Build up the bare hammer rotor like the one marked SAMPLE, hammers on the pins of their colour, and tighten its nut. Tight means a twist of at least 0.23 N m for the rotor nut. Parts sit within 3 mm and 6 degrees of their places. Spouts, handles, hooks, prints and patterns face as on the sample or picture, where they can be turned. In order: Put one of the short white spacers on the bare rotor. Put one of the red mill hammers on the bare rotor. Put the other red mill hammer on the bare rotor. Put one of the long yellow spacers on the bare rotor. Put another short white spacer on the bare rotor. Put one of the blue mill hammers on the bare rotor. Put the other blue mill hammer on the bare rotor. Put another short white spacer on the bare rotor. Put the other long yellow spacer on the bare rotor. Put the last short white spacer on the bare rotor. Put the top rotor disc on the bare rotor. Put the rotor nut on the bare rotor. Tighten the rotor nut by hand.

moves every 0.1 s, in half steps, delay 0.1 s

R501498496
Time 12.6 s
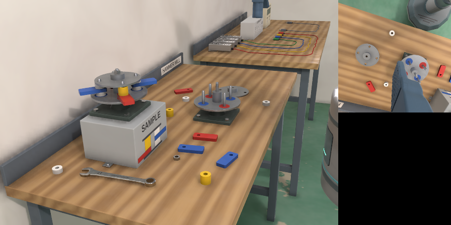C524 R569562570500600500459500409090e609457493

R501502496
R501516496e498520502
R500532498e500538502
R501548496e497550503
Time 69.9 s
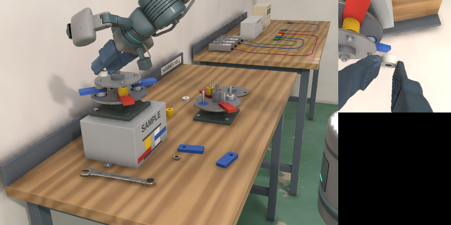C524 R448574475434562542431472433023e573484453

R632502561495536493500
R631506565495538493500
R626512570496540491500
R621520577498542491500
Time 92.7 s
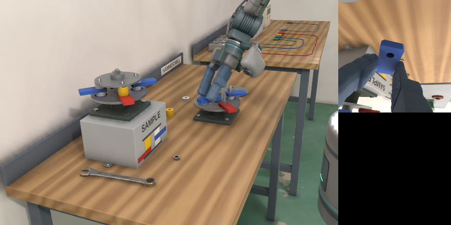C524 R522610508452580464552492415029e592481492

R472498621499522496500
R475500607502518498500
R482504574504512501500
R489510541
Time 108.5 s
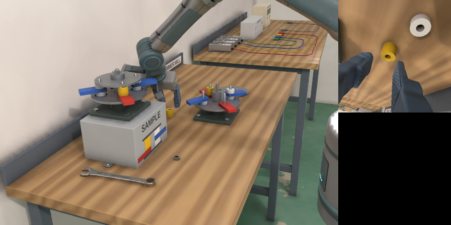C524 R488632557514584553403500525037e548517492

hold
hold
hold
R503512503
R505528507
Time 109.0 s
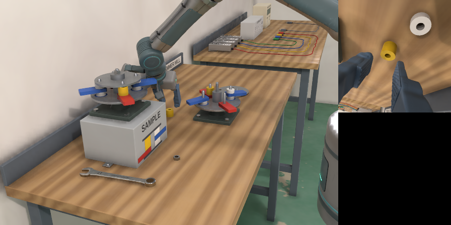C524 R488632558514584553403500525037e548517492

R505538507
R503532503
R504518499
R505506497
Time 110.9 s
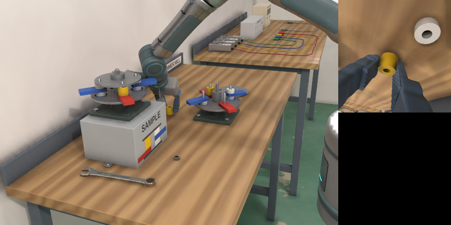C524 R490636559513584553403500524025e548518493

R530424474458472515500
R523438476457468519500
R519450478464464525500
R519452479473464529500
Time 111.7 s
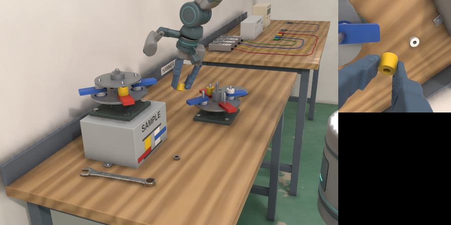C524 R499613549471595515405473486025e577490495

R540472476514476519500
R548478476524478513500
R564486471535478501500
R575492467543474491500
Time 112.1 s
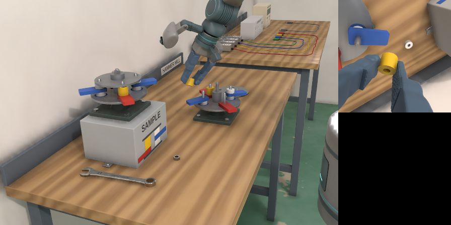C524 R506607546456588516412462470025e588482490

R583496465549470482500
R591504468548472476500
R587514478536482475500
R575524492521492478500
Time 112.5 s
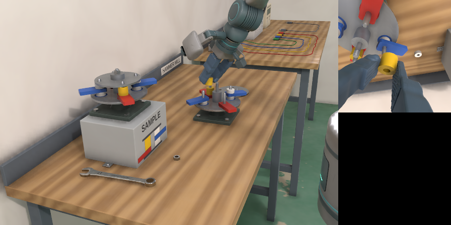C524 R522605538458583537420486442025e596476480

R549528500507498485500
R530528504
R513518505
hold
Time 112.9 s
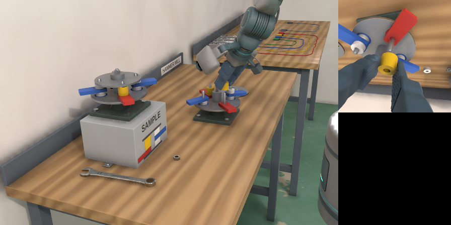C524 R533610538466584543421500439025e596475480

R502498498
hold
hold
hold
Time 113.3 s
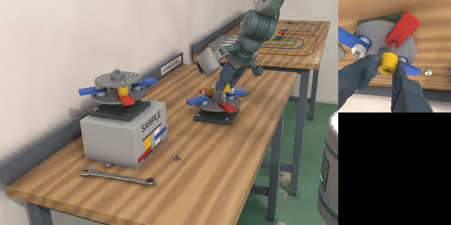C524 R534611538466584543421500439025e596476481

hold
R501500496
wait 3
R502498500
R500500502
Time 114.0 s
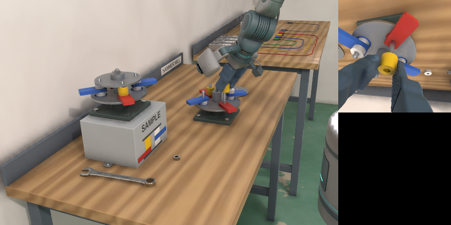C524 R534612538466584543421500439025e596476481

R498504502
R498504502
R500506500
R502506498
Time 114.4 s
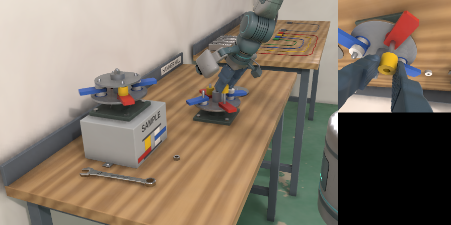C524 R533613538466584543421500439025e595476481

R502508498
R502508498
R502510498
R502510498
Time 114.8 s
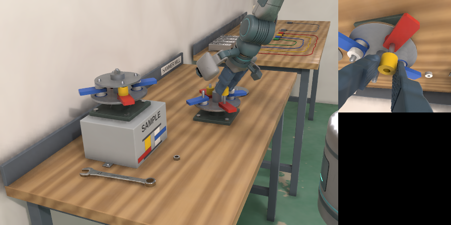C524 R533615539466584543421500439025e593477483

R502508498
R502508498
R502508498
R502510498
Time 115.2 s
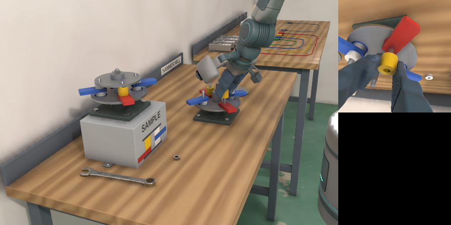C524 R533617539466584543421500439025e591478484

R502508498
R502508498
R502508498
R500510498
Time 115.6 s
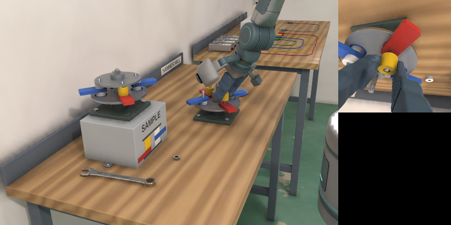C524 R533619539466584543421500439025e590479485

R500508498
R500508498
R502508498
R502508498
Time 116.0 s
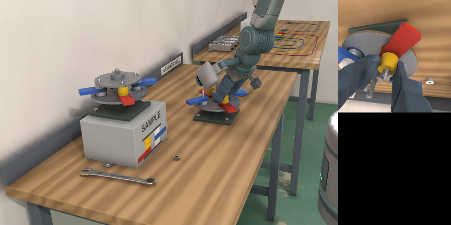C524 R533621539466584543421500439025e588481486

R502506498
hold
hold
R500498498
hold
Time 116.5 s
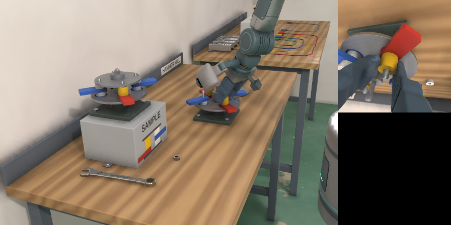C524 R533623539466584543421500439025e587481487

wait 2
R502498498500500500512
R502500498
R502502498
hold
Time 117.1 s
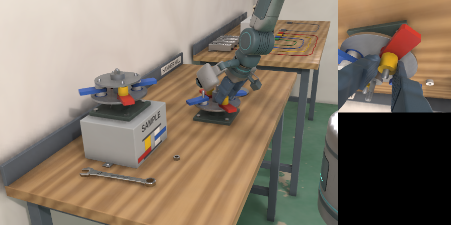C524 R533623539466584543421500439027e587481487

hold
hold
R502498498
R501480496
R497456495502498502500
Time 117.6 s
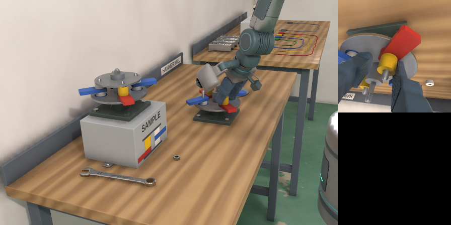C524 R533623538466584543421500439037e586482487

R481432484502484500500
R464424470500468498500
R450438467499456494500
R446464474496452491500
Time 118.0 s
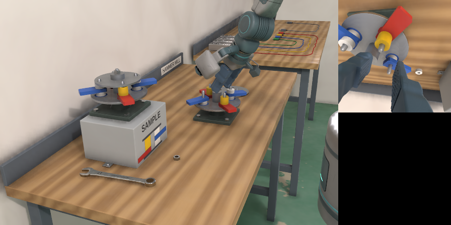C524 R530612536462584540428500431037e595476481

R444490486492450488500
R438504493488448487500
R433514498488444489500
R432524504487440495500
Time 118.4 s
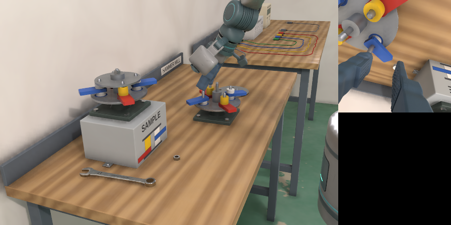C524 R518609532459588522456501410037e593477482

R431532506484436499500
R433534508482434506500
R435536508483434513500
R439536509485436521500
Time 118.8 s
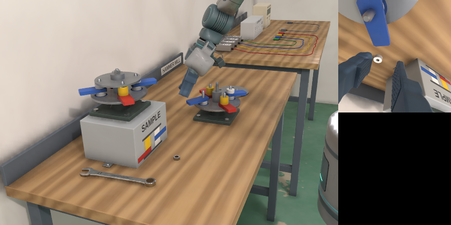C524 R502616534457589489505490401037e582487495

R439536509488438528500
R434540512489444532500
R434546512493452531500
R446546511497470522500
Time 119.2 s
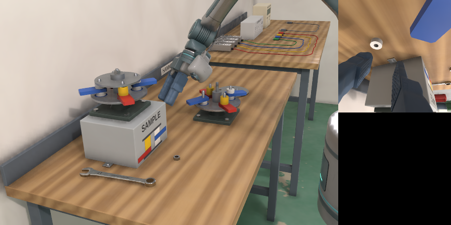C524 R489624536452579461547486413037e571504511

R466538505499488512500
R484520501501498504500
hold
hold
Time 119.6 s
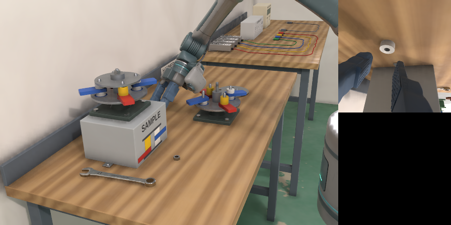C524 R482631538450575456557490418037e565517517

hold
R498514498
R495530497
R495538497
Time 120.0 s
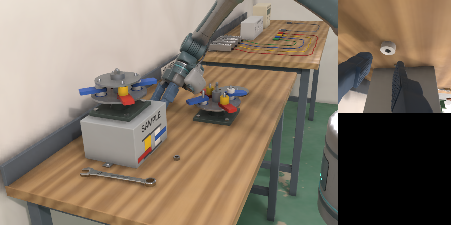C524 R482633538450575456556490418037e565518518

R496530499
R498518500
R498506502
R500500500500500500500
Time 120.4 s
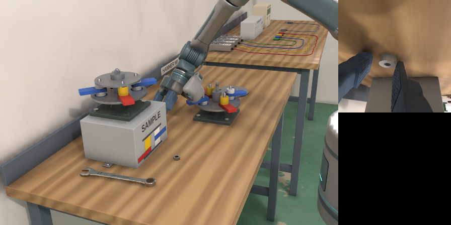C524 R481639538450575456556490418037e562522519

hold
hold
R500496498500500500476
hold
R500498498
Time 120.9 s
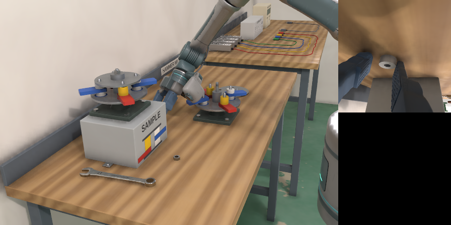C524 R481639538450575456556490418037e562523519

hold
hold
hold
hold
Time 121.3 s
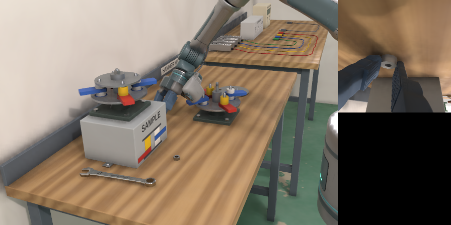C524 R481639538450575456556490418023e562523520

hold
R505478497
R511452498500502500500
R529420500502512502500
R549400502503522505500
R569390505503534507500
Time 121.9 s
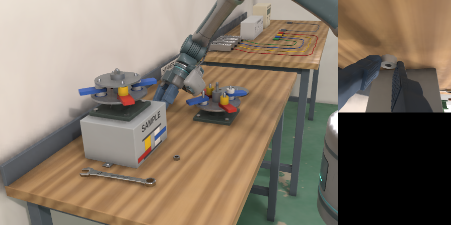C524 R483631539448575458554490416023e566516517

R580396507501540506500
R589424507500542502500
R594452508498540498500
R600480509497538495500
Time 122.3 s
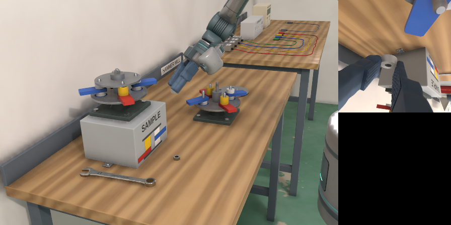C524 R499612540436573475530493405023e583494508

R598494509495534495500
R572508505497522495500
R541514501497510495500
R515512499
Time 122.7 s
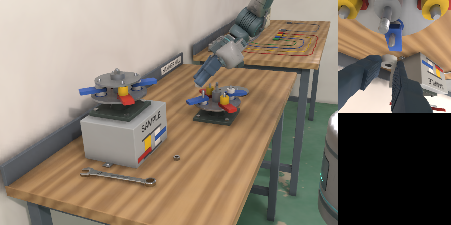C524 R516609542434574488508490401023e594485503

hold
hold
hold
hold
hold
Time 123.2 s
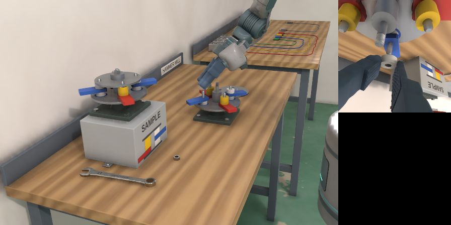C524 R519611542435575488506489401023e594485504

R500500498
R500502500
R500504500
R502504498
R502506498
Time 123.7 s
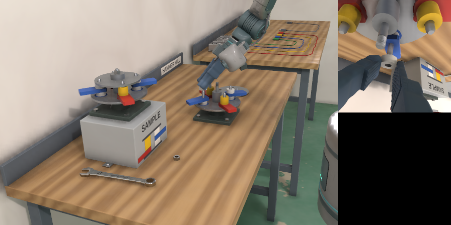C524 R519612542435575488506489401023e594486504

R502508498
R500508498
R501508496
R501508496
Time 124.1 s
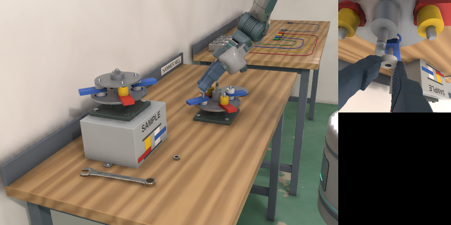C524 R519614543435575488506489401023e593487506

R500508498
R500508498
R500508498
R500508498
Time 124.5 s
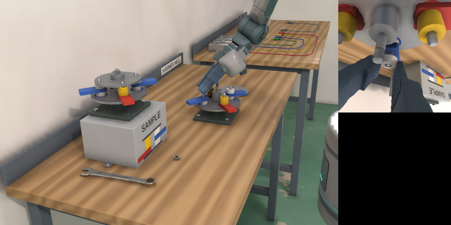C524 R519616542435575488506489401023e592488507

R500508498
R500508498
R500506498
R500504498
